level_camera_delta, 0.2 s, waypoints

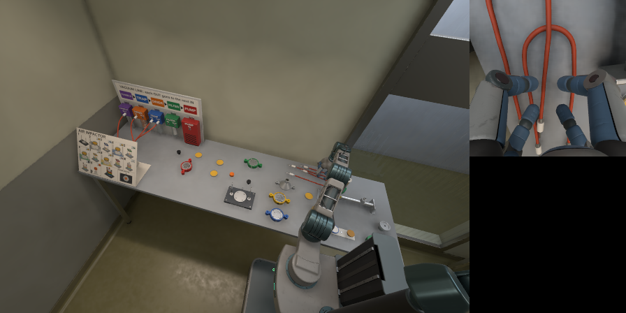R 677 1124 874, -4 100 1, -93 -3 -36, 45, tips 0 -32 157, 32 0 157, 0 32 157, -32 0 157. Base. Camera 1183, 5 75 67, 100 -6 0

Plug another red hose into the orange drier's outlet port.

R499519500500500500501t500499500i500500500m500500500r500500500 B500500500
